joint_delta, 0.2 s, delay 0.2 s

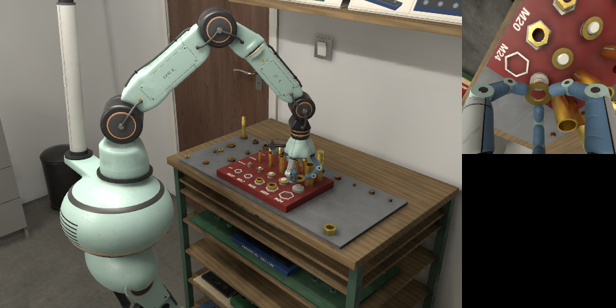R joints 33 39 98 5 39 -46, 437 -285 904, 0 0 -100, 98 18 0, 36, tips 0 -27 133, 22 13 132, -23 13 132. Torso joints 310. Base. Camera -628 -1214 1681, 58 69 -44, 76 -65 -3

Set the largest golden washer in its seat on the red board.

R499521505502469499485t500503499i498498498m504497498 B500500500
